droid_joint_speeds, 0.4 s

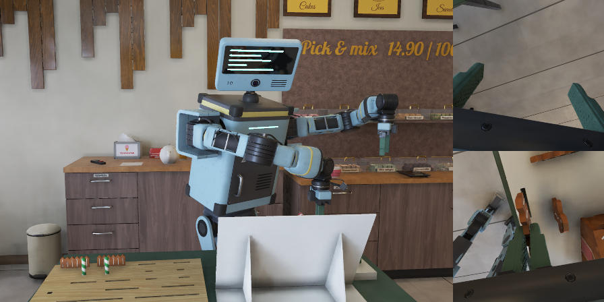R joints 99 5 -104 95 -96 76 37, 378 43 916, -1 0 -100, 81 -58 0, 6. L joints 111 72 -78 102 97 -108 52, 415 432 1151, 0 -1 -100, -35 94 0, 110. Torso joints 494. Base. Camera 1323 -1241 1367, -75 65 -12, 66 76 0

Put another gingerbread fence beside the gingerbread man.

[-0.15, -0.11, -0.08, -0.21, -0.10, -0.10, -0.06, 0.93, 0.00, 0.00, 0.00, 0.00, 0.00, 0.00, 0.00, 0.00, 0.000, 0.000, 0.000, 0.000]
